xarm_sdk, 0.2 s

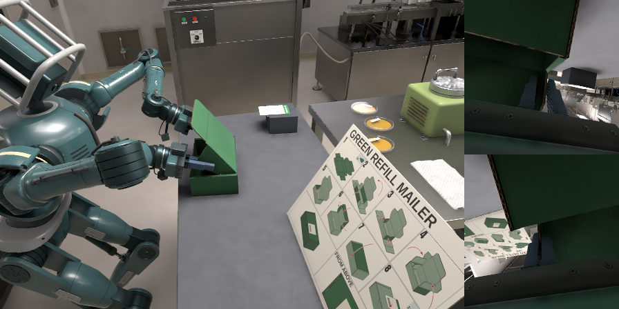R 480 -66 102, 96 -6 -27, 6 100 2, 3. L 486 136 103, 86 -5 -50, 5 100 -2, 18. Base. Camera 522 -849 648, 2 84 -55, 100 -6 -5
right.set_servo_cartesian([480.0, -66.3, 102.3, 175.9, 74.5, 172.4])
right.set_gripper_position(22)
left.set_servo_cartesian([485.7, 136.1, 103.0, -178.1, 59.9, 178.9])
left.set_gripper_position(139)
base.move(0.0, 0.0, 0.0)

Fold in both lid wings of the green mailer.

right.set_servo_cartesian([477.4, -68.2, 96.8, 183.9, 76.6, 183.1])
right.set_gripper_position(35)
left.set_servo_cartesian([484.0, 138.8, 99.6, -182.5, 62.3, 172.5])
left.set_gripper_position(171)
